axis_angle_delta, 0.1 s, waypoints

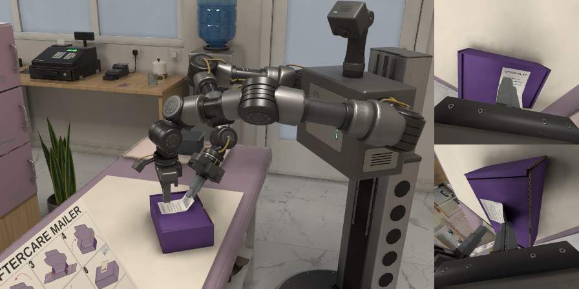R 559 -36 108, 61 33 -72, -77 0 -64, 0. L 642 -3 126, -1 -14 -99, -1 -99 14, 0. Base. Camera 852 1137 736, -29 -89 -36, -95 30 1

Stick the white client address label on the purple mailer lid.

right position: 0.0 0.0 0.0; gripper: 0.0
left position: 0.0 -3.1 -2.0; rotation: -0.16 -0.84 -0.51 1.0
base: 0.0 0.0 -0.1
